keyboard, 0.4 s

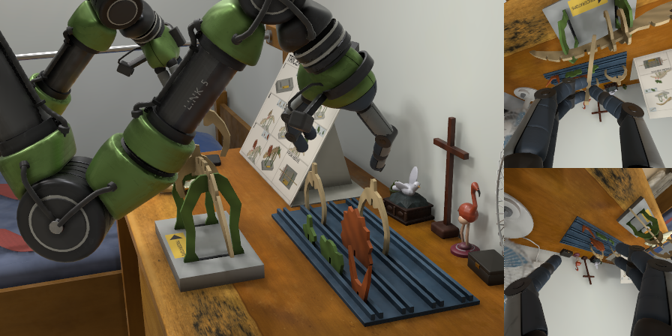R 98 267 857, 9 86 51, -85 -20 49, 79, tips 0 -49 146, 12 47 146, -12 47 146. L -110 297 1236, 45 89 3, 10 -8 99, 0, tips 0 9 144, 12 -8 146, -12 -8 146. Base. Camera 593, -1 32 95, 100 4 0

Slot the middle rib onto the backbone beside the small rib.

L> a7 f40 w17 k6 q13 l3 x1
